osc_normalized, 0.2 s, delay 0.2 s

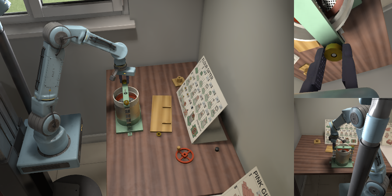R 439 257 218, 0 1 -100, -95 30 0, 26. Camera 468 -950 1153, 6 74 -67, 99 -12 -4

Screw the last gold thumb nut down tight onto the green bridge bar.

[0.028, 0.014, 0.000, 0.002, -0.004, -0.670, 0.99]
